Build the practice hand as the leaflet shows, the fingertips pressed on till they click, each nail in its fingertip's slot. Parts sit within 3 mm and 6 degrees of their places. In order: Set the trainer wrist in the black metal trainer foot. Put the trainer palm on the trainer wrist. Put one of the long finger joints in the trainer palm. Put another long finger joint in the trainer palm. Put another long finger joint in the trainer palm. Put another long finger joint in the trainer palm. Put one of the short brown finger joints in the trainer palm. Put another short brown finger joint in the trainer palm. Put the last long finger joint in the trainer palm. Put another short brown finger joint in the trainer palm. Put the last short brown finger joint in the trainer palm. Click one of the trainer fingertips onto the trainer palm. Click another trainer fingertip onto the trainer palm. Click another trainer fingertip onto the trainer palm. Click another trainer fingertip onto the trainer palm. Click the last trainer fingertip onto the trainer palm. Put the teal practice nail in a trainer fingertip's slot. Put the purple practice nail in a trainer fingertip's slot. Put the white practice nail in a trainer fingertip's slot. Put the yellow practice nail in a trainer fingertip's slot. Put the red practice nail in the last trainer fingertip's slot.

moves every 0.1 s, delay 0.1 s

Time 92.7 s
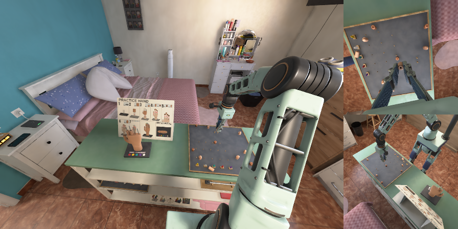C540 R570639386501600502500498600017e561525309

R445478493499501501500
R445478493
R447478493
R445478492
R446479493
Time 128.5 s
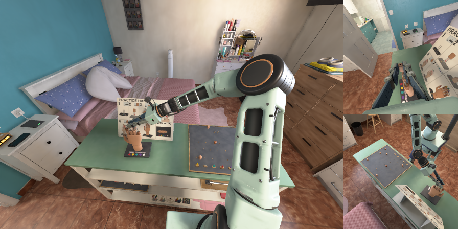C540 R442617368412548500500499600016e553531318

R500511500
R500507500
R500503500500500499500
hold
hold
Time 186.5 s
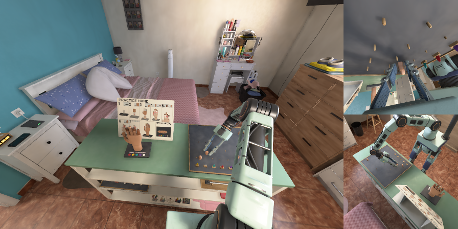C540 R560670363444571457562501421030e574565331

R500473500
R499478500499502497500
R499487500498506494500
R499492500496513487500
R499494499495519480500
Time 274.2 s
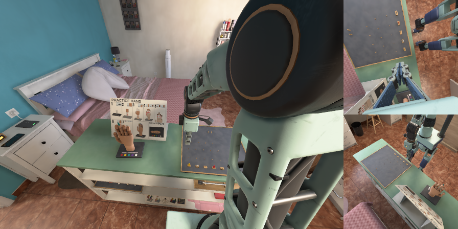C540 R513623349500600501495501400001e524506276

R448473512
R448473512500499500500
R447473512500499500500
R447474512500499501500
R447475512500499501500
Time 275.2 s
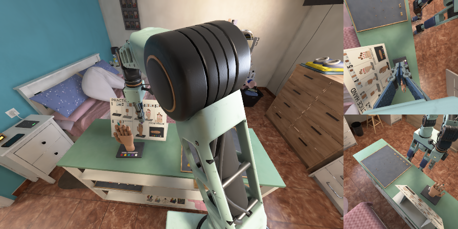C540 R454596361500600500498500400001e499518289

R449503512501499501500
R460507509
R472509507
R484512505
R493513503
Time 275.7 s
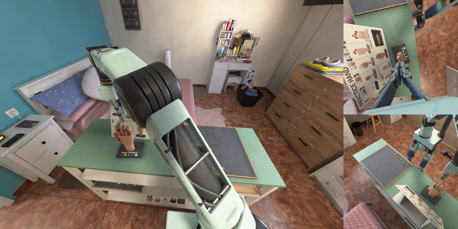C540 R432599366500600500499500400001e487530298

R499508501
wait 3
R500500500
hold
hold
R500508500
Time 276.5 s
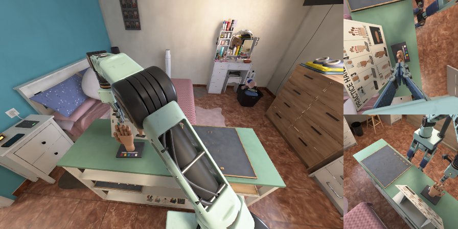C540 R431602366499600500499500400001e487530298

R500516500
R500519500
R500517499
R500512500
R500508500
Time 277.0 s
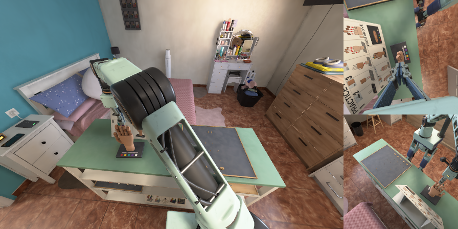C540 R431610366499600500499500400001e486530298

R500504500
R500503499
hold
hold
hold
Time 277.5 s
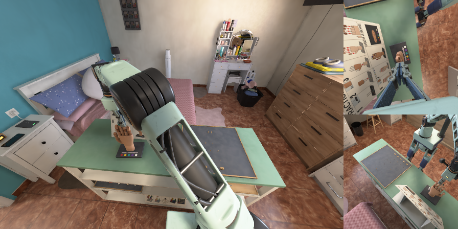C540 R431612366499600500499500400001e486530298

R500500500500500500510
hold
R500499501500500500505
R500497502
R501496503
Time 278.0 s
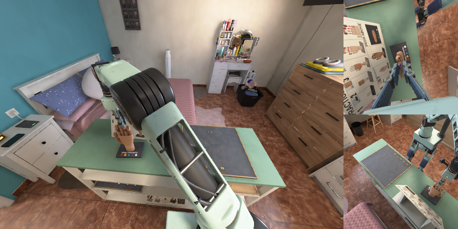C540 R431611366499600500499500400007e486531298

R501497502
R500498501
hold
R500495500
R500488500
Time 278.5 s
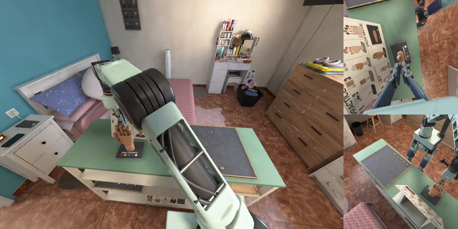C540 R431609367499600500499500400007e486531298

R501481500
R503476499500500499500
R511477497
R523483494
R538492490499501500500
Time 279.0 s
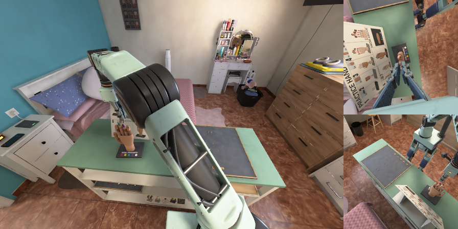C540 R437599365500600501499501400007e490526296

R550500487
R555510485500501500509
R555518485500502500500
R554525485
R551531486499501499500
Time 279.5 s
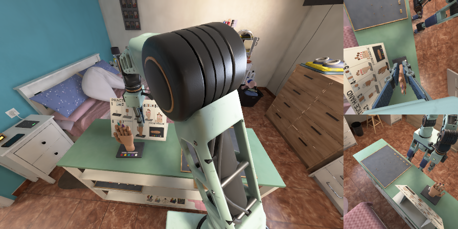C540 R466606358499600501497501400016e507512284

R549534486
R549535487500501499500
R549535487
R548535487500501499500
R548535487e507498500
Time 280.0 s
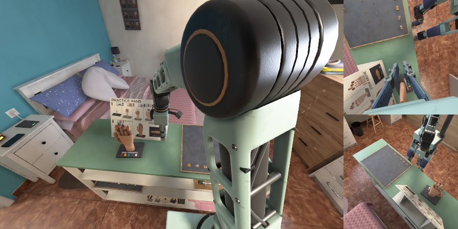C540 R492625351500600501495501400016e516508281

R548536486500501500500e505500503
R548536486500501500500
R549535487500501499500
R548535487500501499500
R547535486500501500500
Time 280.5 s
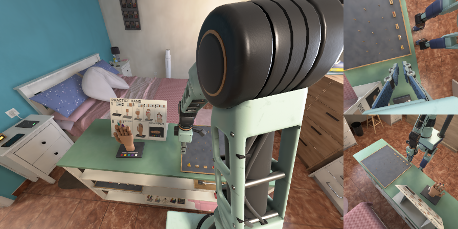C540 R519645344500600500493500400016e520510286

R544533487500501500500
R539528489
R529521492500501499500
R520515494
R510508497
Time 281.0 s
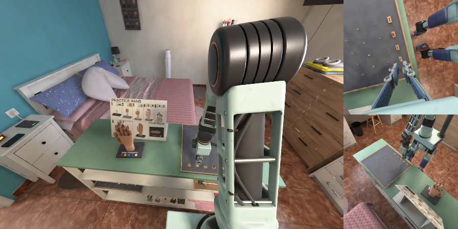C540 R538660338500600500492500400016e526514297

R504503499
hold
hold
hold
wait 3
R499507500
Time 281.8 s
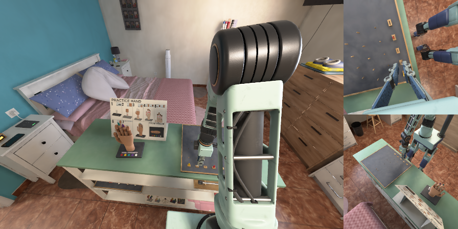C540 R539660338500600500492500400016e526514298

R499514500
R499518499
R499518500
R500514500
R500507500501500500484
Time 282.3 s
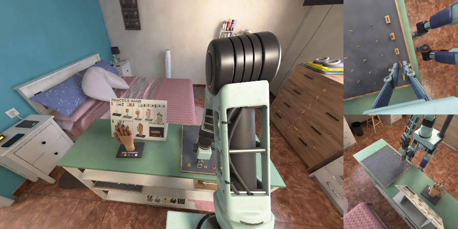C540 R538668338500600500492500400016e526519305

hold
hold
hold
R500499500
R500494500
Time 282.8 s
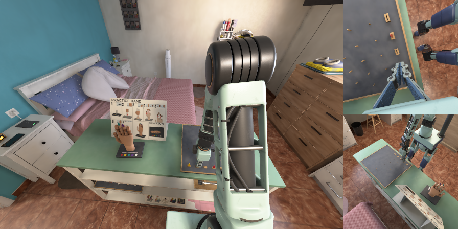C540 R538669338500600501492501400001e527519305

R500487500
R497478501
R494471502
R483465505
R472462509499499500500
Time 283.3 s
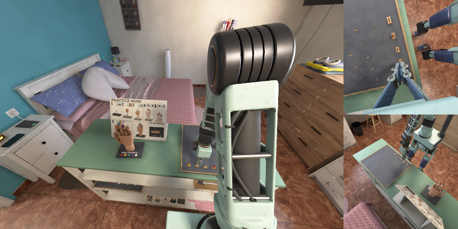C540 R536658339500600501492501400001e524512293

R463462511
R458462513499499500500
R456463512500499500500
R455462513500499501500
R455463513500498501500
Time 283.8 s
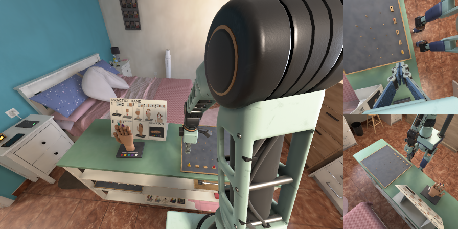C540 R515637345500600501493501400001e521507279

R455463513
R455463513
R454462513499499501500
R455464512
R455464513500499500500
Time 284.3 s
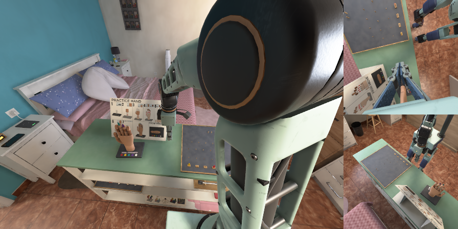C540 R491616351499600500496500400001e517507277

R454466513500498500500
R452469514
R450474515500499501500
R446479515
R444488515500499500500
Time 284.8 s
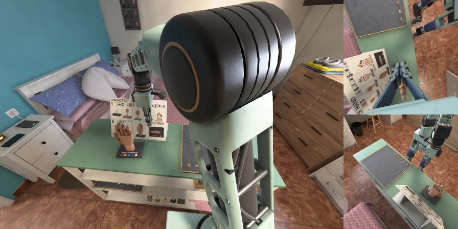C540 R465598358500600500498500400001e505513284

R445497515
R452503514500499501500
R461505511
R474512507501499501500
R484518504
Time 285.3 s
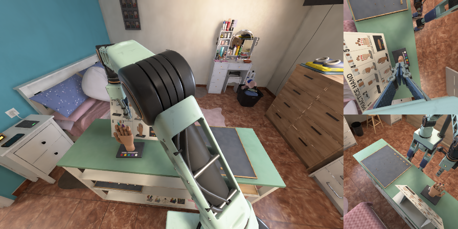C540 R440597365500600500499500400001e491525295

R492519503
R498515502
R501508500
R500502500
hold
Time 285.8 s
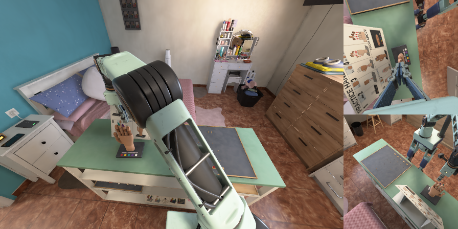C540 R437604366499600501499500400001e489527296

hold
hold
hold
hold
R500505500
R501510500499500500500
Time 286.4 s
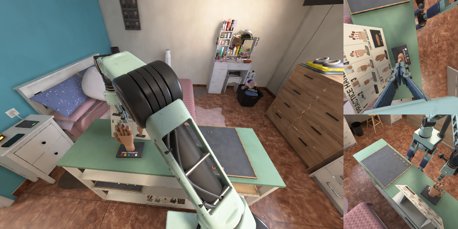C540 R437605366499600501499501400001e489527296

R500515500
R500517501
R500514500
R500510500
R500507500
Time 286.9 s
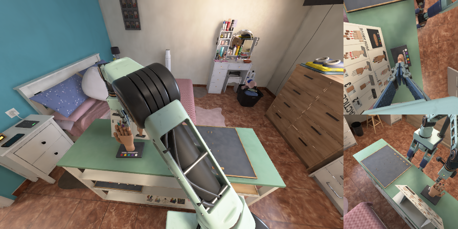C540 R437613366499600500499500400001e488528297

R500505500
R500504499
R500503499
hold
hold
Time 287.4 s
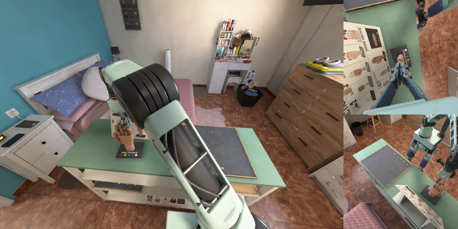C540 R437615366499600500499500400001e488528297

R500500500500500500510
hold
R500500500500500500505
R500498501
R500496503
hold
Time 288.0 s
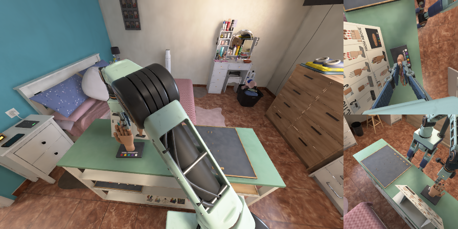C540 R437614366499600500499500400007e488528297

R500498501
R500498501
R500497501
R500492500
R500485500
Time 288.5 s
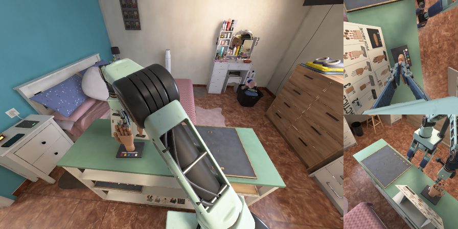C540 R437612367499600500499500400007e488528297

R500476500
R501471500500499499500
R507475498500493499500
R515482495500485500500
R526488492500474500500
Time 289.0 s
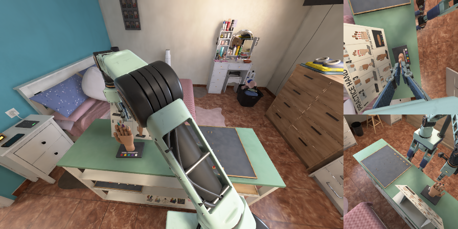C540 R440599366500600500511500401007e492525295

R534494489499466500500
R538501488499463500500
R538506488499462500500
R537512487499461500500
R538518488500461500509
